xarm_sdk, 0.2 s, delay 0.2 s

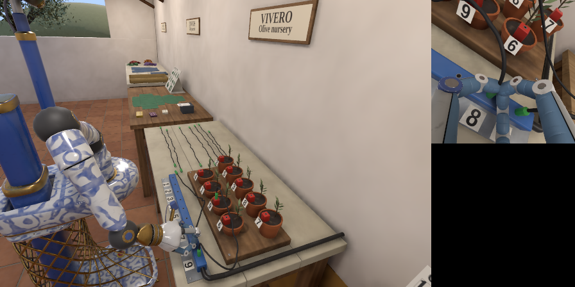R 343 -435 66, 86 5 -50, 5 -100 -2, 0, tips 0 -12 132, 1 -1 131, -8 4 131. Base. Camera 143 -928 680, 41 79 -45, 89 -45 3
arm.set_servo_cartesian([343.4, -435.1, 66.4, -177.7, -59.8, 0.7])
arm.set_gripper_position(0)
arm.move_thumb(0.0, -11.5, 132.2)
arm.move_index(0.9, -0.5, 131.2)
arm.move_middle(-7.7, 3.8, 130.8)
base.move(0.0, 0.0, 0.0)

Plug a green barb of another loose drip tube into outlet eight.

arm.set_servo_cartesian([342.4, -435.8, 64.8, -178.0, -59.8, 1.0])
arm.move_thumb(0.0, -11.4, 130.0)
arm.move_index(2.9, 1.6, 127.1)
arm.move_middle(-6.6, 3.8, 126.8)
